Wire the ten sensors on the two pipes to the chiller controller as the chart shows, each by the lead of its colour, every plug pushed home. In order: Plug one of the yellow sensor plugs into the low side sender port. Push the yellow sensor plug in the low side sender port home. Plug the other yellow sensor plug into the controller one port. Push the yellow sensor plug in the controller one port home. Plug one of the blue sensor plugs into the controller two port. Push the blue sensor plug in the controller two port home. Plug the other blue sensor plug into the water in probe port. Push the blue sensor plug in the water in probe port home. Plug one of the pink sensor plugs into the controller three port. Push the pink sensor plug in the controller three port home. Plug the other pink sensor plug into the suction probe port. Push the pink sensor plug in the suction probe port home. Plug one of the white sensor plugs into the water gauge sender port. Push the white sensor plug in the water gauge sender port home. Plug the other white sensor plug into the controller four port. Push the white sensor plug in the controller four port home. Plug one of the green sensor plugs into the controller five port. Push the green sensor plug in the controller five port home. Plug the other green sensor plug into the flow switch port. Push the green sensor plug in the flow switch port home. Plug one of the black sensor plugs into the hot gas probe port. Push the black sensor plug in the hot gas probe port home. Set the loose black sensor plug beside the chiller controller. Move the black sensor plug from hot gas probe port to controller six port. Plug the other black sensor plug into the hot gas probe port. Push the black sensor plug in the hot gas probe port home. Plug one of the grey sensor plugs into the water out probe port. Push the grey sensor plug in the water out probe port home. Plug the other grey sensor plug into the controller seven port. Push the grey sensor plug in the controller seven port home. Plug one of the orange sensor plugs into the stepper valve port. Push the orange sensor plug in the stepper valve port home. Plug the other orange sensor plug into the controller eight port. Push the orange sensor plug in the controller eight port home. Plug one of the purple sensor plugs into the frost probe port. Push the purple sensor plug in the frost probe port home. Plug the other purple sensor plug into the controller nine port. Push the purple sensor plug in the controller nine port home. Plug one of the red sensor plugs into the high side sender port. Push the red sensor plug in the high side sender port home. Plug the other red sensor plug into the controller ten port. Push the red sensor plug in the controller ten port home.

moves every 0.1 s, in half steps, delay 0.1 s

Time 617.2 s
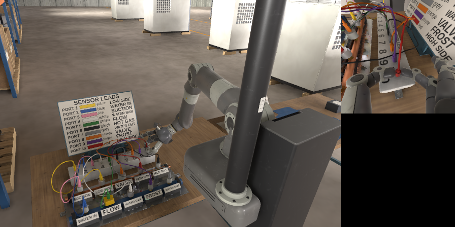C527 R469709540422560480476501597012t500481657i530594676m500516661r470595676e534584503

Rt500493500i500509496m500507499r500509496
Ri500517491m500508500r500516491
Rt500495501i500517491m500505500r500520487
Rt500498501i500516489r500518488
Rt500499501i500514489r500513490
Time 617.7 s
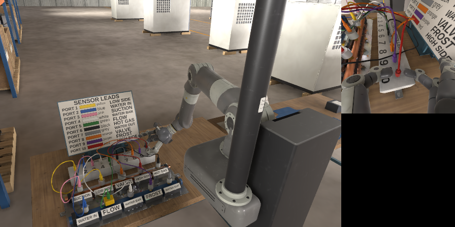C527 R469709540422560480476501597025t500475657i530611668m500523660r470612667e534584503

R502498500i500511491r500509493
R506494501i500508494r500505495
R513484502i500504497r500503497
R519470505
R523454506r500505496
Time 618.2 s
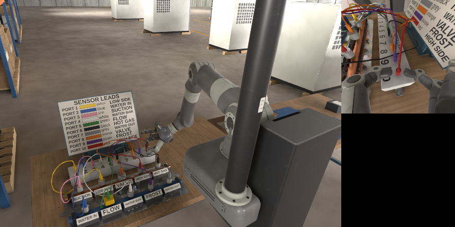C527 R471706540422560480476501597026t500474658i530624657m500523660r470621661e535582503

R523436506r500505496
R521422506498498500500
R517412503500496498500
R514408502500494498500
R514408498500492498500e496430474
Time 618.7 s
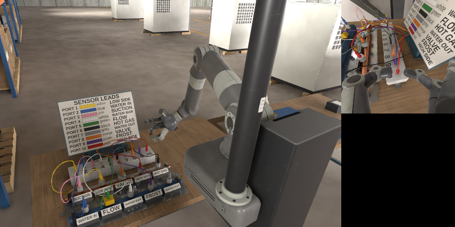C527 R477686542423560479475501597026t500474658i530624657m500523660r470625657e538565501

R523416490501492496500e499430472
R535428480501490496500e510436474
R554442473501490496500
R567456464499490496500
R572462459499490496500
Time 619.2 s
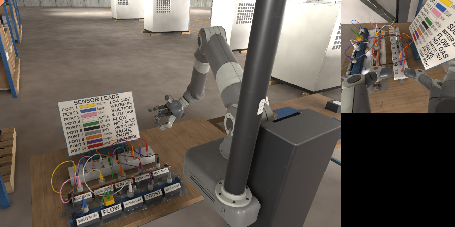C527 R489665536428564475467500595026t500474658i530624657m500523660r470625657e542543492

R576466457501490496500
R572470459501490496500
R563474465500492498500
R546480474498494498500
R530488483
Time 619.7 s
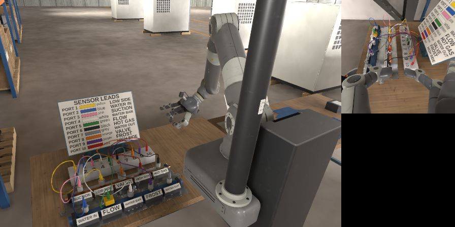C527 R506657526431567472462499592026t500474658i530624657m500523660r470625657e549533487

R515494491
hold
hold
hold
hold
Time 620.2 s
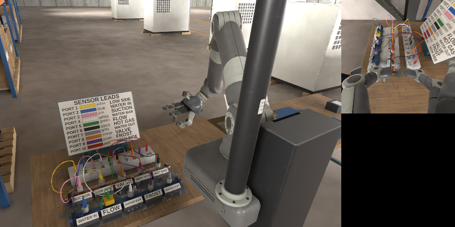C527 R509656524431567471461500592026t500474658i530624657m500523660r470625657e551531486

R500500498
hold
R500500500
hold
hold
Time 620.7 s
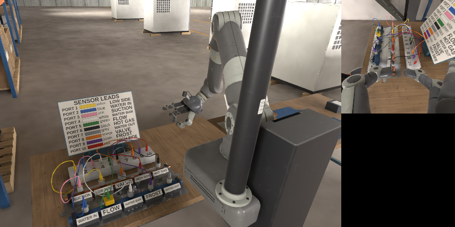C527 R509656524431567470461500592026t500474658i530624657m500523660r470625657e551531486

hold
hold
hold
hold
hold
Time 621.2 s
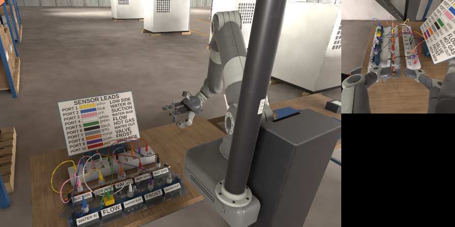C527 R509656524431567470461500592026t500474658i530624657m500523660r470625657e551531486

done
